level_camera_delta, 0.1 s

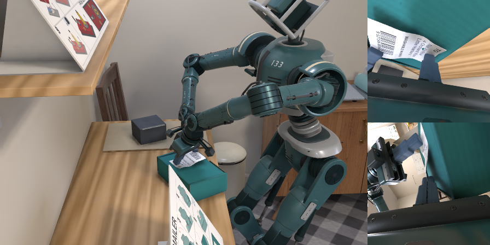R 27 798 1480, 12 23 -97, -3 97 23, 0. L -38 801 1408, -37 87 32, -68 -1 -74, 0. Base. Camera 1670, -1 42 91, 100 2 0

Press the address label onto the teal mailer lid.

R501498500500499500515 L500507499499500499500 B500500500
